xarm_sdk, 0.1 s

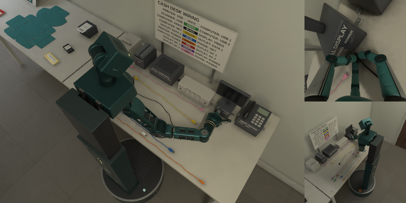R 506 -368 36, 74 4 -67, -67 -4 -74, 10, tips 0 -5 145, 15 9 151, -16 9 151. Base. Camera -262 -474 1292, 41 34 -85, 62 -79 -3
arm.set_servo_cartesian([506.0, -367.7, 35.8, -132.3, 0.1, -86.7])
arm.set_gripper_position(59)
arm.move_thumb(0.0, -5.0, 144.9)
arm.move_index(14.9, 8.6, 151.3)
arm.move_middle(-15.7, 9.0, 151.1)
base.move(0.0, 0.0, 0.0)

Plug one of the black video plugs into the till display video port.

arm.set_servo_cartesian([499.5, -358.3, 50.6, -132.3, 0.1, -92.7])
arm.set_gripper_position(0)
arm.move_thumb(0.0, -5.0, 145.6)
arm.move_index(-4.0, -2.4, 139.9)
arm.move_middle(2.4, -2.0, 140.1)
